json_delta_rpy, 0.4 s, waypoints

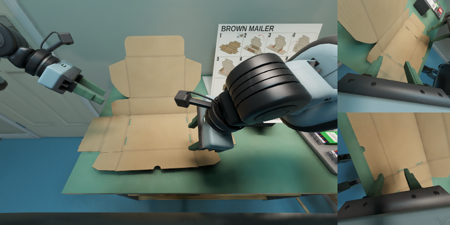R 389 -70 91, 19 26 -95, 98 -7 18, 56. L 502 217 144, 5 -65 -76, -87 -40 28, 59. Base. Head 0 50. Camera 226 0 388, 65 0 -76, 0 -100 0

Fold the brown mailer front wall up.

{"right": {"position": {"x": -24.4, "y": 38.2, "z": -6.5}, "rotation": {"roll": -8.1, "pitch": -2.4, "yaw": 0.7}, "grip": 0.53}, "left": {"position": {"x": -20.0, "y": -55.2, "z": -42.3}, "rotation": {"roll": 8.4, "pitch": -5.6, "yaw": -13.6}, "grip": 0.48}, "base": {"forward": -0.1, "left": 0.0, "turn_left": 0.0}}
